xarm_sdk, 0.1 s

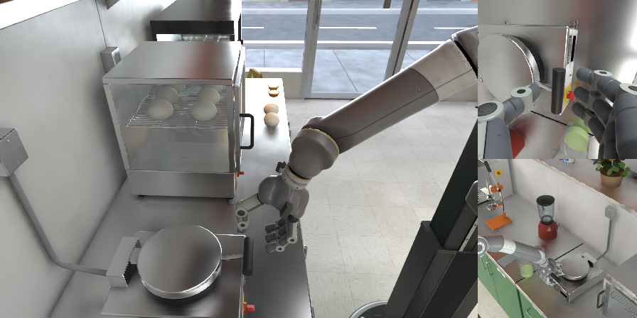R 101 -658 1123, 0 -41 -91, -1 91 -41, 49, tips 0 -37 176, 30 35 178, 0 35 178, -30 35 178. Camera 654 -663 1718, -82 -6 -57, -6 100 -1
arm.set_servo_cartesian([100.5, -657.5, 1123.0, -155.9, -0.2, -179.7])
arm.set_gripper_position(276)
arm.move_thumb(0.0, -37.3, 175.7)
arm.move_index(30.3, 35.5, 177.8)
arm.move_middle(0.0, 35.5, 177.8)
arm.move_ring(-30.3, 35.5, 177.8)

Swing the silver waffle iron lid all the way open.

arm.set_servo_cartesian([102.6, -660.1, 1117.3, -155.9, -0.2, -179.7])
arm.set_gripper_position(230)
arm.move_thumb(0.0, -32.3, 175.7)
arm.move_index(30.3, 31.4, 177.8)
arm.move_middle(0.0, 31.4, 177.8)
arm.move_ring(-30.3, 31.4, 177.8)
